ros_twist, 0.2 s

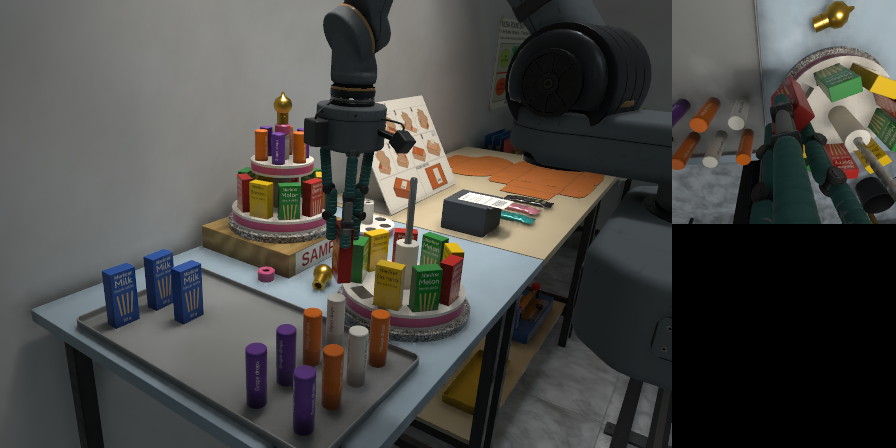R 524 -64 152, 1 0 -100, 66 -75 1, 27. Base. Camera 103 573 447, 53 -77 -34, -82 -58 4

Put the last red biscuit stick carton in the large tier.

twist: {linear: {x: -0.080, y: -0.103, z: -0.022}, angular: {x: 0.00, y: 0.04, z: 0.62}}
gripper: {position: 0.022}
cmd_vel: {linear: {x: 0.000, y: 0.000}, angular: {z: 0.00}}
